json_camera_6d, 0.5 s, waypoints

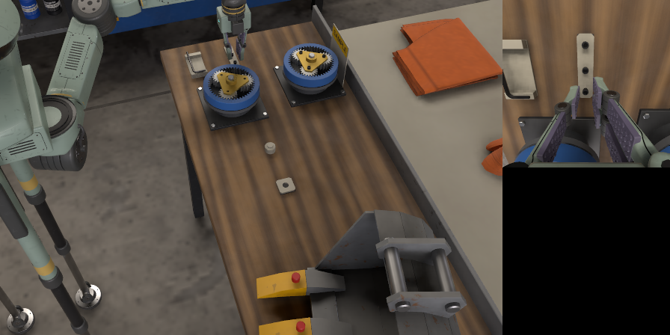R -48 -334 1701, 0 63 78, 96 -22 18, 18. Base. Camera 1181, 0 -62 -79
{"arm": {"position": [-0.048, -0.334, 1.701], "rotation": [-0.284, -0.749, 0.599, 0.959, -0.220, 0.180], "gripper": 0.018}, "base": [0.000, 0.000, 0.000]}

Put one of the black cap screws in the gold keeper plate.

{"arm": {"position": [-0.049, -0.322, 1.714], "rotation": [-0.286, -0.749, 0.597, 0.958, -0.226, 0.176], "gripper": 0.018}, "base": [0.000, 0.000, 0.000]}
